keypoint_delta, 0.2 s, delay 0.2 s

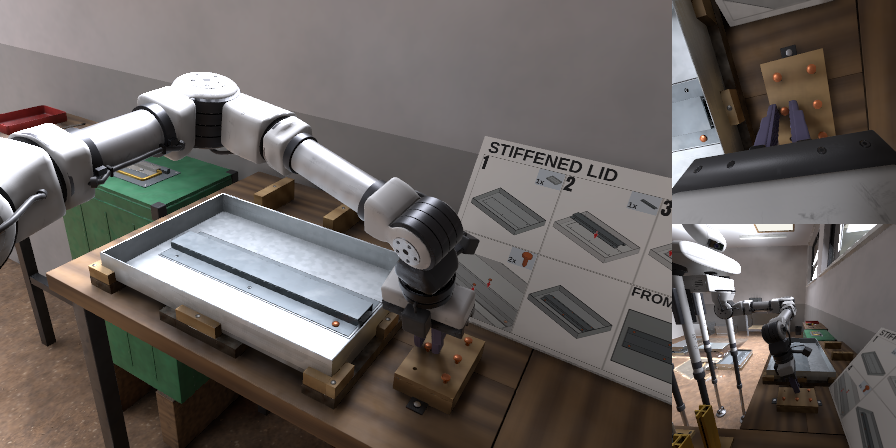R 157 492 583, 19 94 29, 85 -1 -53, 16. Base. Camera 540, 2 47 88, 100 -5 0

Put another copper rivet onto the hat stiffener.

R500494500513500492487500508 B500500500
